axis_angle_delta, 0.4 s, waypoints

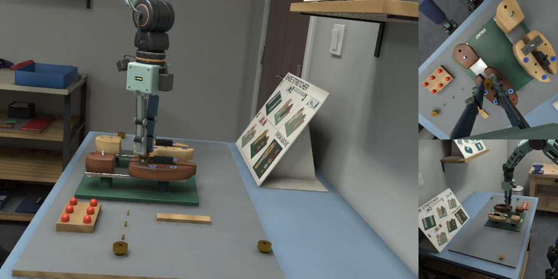R 506 -93 930, 0 0 -100, 43 90 0, 24. Base. Camera 544 -1156 1229, 10 96 -25, 99 -7 10

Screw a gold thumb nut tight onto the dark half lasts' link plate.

position: -0.1 -0.1 0.0; rotation: -0.44 0.27 0.86 0.8; gripper: 3.9
base: 0.0 0.0 0.0
